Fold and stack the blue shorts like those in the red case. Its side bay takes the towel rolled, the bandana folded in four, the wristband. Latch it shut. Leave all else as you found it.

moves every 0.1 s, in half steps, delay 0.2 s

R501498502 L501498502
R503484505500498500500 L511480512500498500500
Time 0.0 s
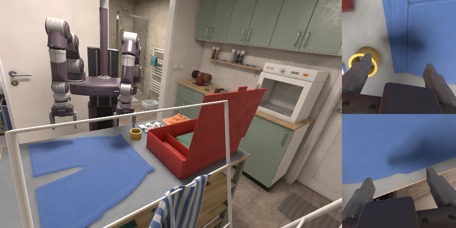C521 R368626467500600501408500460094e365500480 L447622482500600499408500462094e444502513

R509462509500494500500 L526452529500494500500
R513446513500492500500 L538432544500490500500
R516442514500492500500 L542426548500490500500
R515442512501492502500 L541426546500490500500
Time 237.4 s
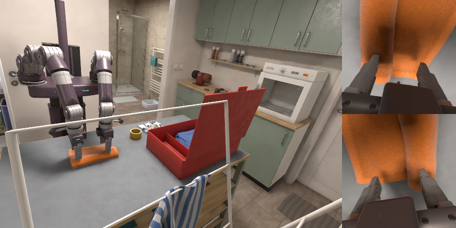C521 R399641434495600506561508422069e367530458 L428641455495600505439493579070e413529492

R515500481496500497507 L515500481496498497507
R514500484496500497500 L514500484496498497500
R510502488496500497500 L511502486496500497500
R505506493 L505506493
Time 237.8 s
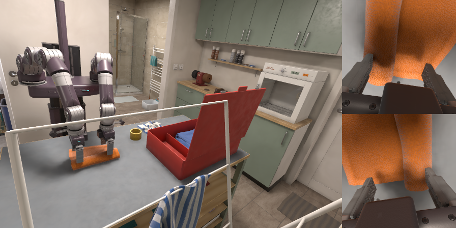C521 R403641430496600504562506421090e367532457 L431641451496600504438495579090e413532491

R503508496 L501508497497500499500
R500514500499500498500 L500514500
R498518501 L500518500
R500520500497500499500 L500520500499500498500
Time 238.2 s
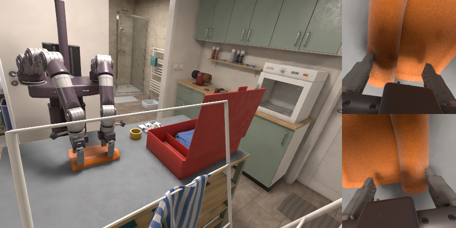C521 R404643428497600503562504421090e368535456 L432643449497600502439497579090e414534491

R500520500 L499522503
R498520501499500498500 L499520503
R498518501499500498491 L498518501499500498491
R498512501 L498514501500500500500
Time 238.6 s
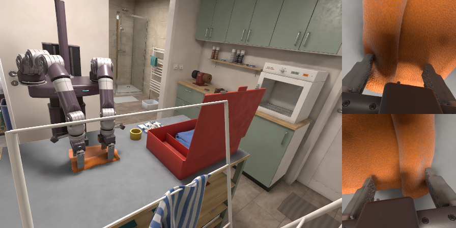C521 R404648428498600502562503421090e368538456 L433648449498600501438498579089e414538490

R498508501501500502486 L499512503501500502491
R498508501504500503500 L499510503504500503500
R496506502504500503491 L498508505504500503491
R498506501 L499508503
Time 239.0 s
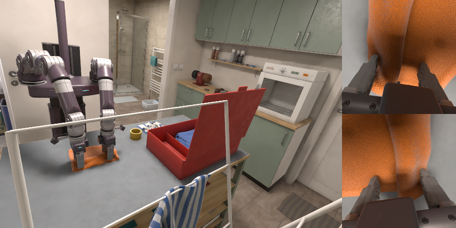C521 R405649427499600501562501421072e368540456 L433649448499600499438500579072e414540490

R496506502504500503490 L498508505506500504490
R496506502 L500508504
R496506502503500505491 L498508505504500503491
L500508504504500503500
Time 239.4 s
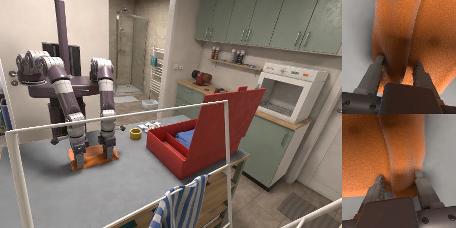C521 R405649427499600502562502421054e368541455 L434649447498600500438499579053e414541490

R496506502504500503490 L498508505504500503490
L498508505
R495506503502500504503 L496506506
R492502506501500502500 L494502510
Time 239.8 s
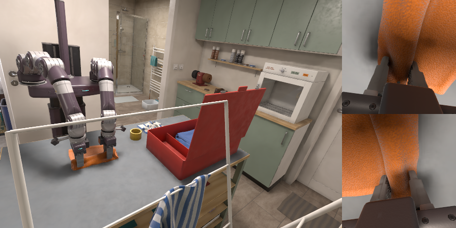C521 R406649426498600502562503421036e368542455 L434649446498600500438499579036e415542490

R488496513500500500506 L491498513503500501505
R485492514 L487494518
R486490516500500500500 L487490518502500499500
R486488516 L488488517
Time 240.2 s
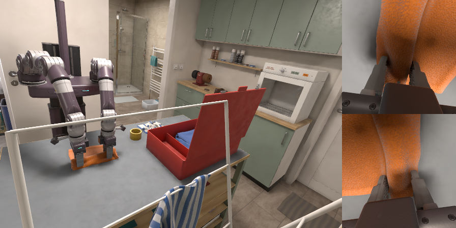C521 R405648427498600502562503421042e368540455 L434648447498600501438498579041e415540490

R488486515500500500505 L490486516500500500505
R488486515 L489488514
R488488517 L489488514
R487492518 L488492515
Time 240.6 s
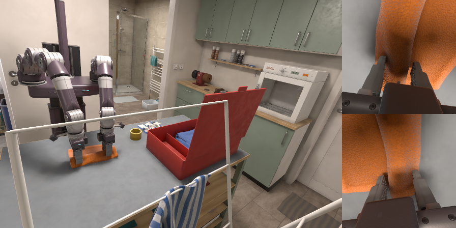C521 R402646430499600502562502421047e368535456 L432646450498600501438498579046e414536491

R487494518501500502504 L487492513500500500504
R486496516 L488496515
R486496516500500500500 L488496515
R485496519 L488496515
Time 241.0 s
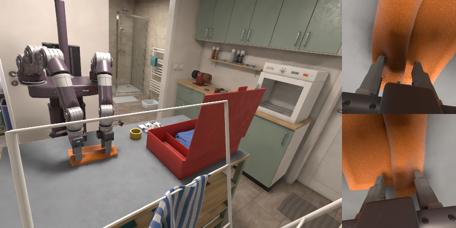C521 R400645433498600502562503421051e367532458 L429644453498600501438498579050e413532491

R485498519 L487496518
R487498518 L488498515
R485498519 L488498515
R486498516 L488498515
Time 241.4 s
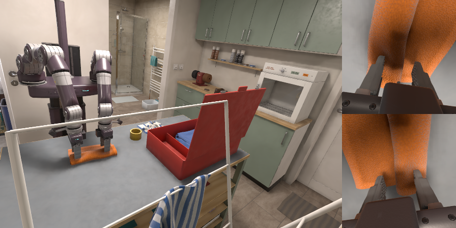C521 R397644437498600502562503421051e367529459 L427644456498600501438498579050e412529492

R484498517501500502500 L488498515501500502500
R485498519 L488500515
R485500519501500502500 L488498515503500501500
R485500519 L488498517
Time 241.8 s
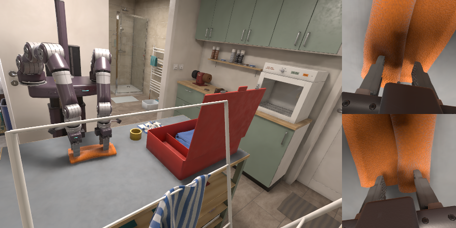C521 R394644440498600502562503421051e367527460 L424644459498600501438498579050e411527492

R487498518503500501497 L488498517
R487498518503500501500 L488498515501500502500
R485500519 L488500515504500503497
R487500518504500503500 L489500514
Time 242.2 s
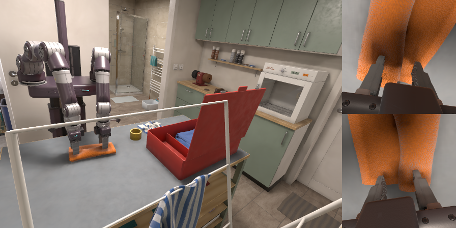C521 R392644444497600503562504421048e366525461 L422644462497600502438497579050e410526492

R486500516 L489500514
R486500516504500503500 L488498515501500502500
R488498515502500504497 L487498513504500503500
R492498511501500502500
